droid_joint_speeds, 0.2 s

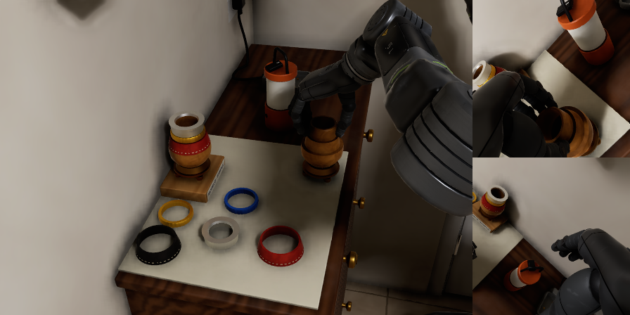R joints 153 42 -91 102 -75 98 -120, 405 -165 306, 0 0 -100, 100 0 0, 96, tips 15 -12 123, 21 106 124, 4 106 125, -13 107 122, -28 104 102. L joints 131 22 -95 117 85 -71 74, 411 -31 105, 0 0 -100, -91 42 0, 40, tips 15 -19 124, 21 -73 125, 4 -73 125, -12 -67 122, -28 -69 109. Torso joints 203. Camera 466 739 622, 10 -79 -60, -99 -9 -5

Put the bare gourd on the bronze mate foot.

[0.00, 0.00, 0.00, 0.00, 0.00, 0.00, 0.00, 0.00, 0.000, 0.000, 0.000, 0.000, 0.000, 0.000, 0.000, 0.000, 0.000, 0.000, 0.000, 0.000, 0.000, 0.000, 0.000, -0.02, 0.00, -0.02, 0.03, -0.04, 0.01, 0.04, 0.74, 0.000, 0.000, 0.000, 0.000, 0.000, 0.000, 0.000, 0.000, 0.000, 0.000, 0.000, 0.000, 0.000, 0.000, 0.000, 0.000]
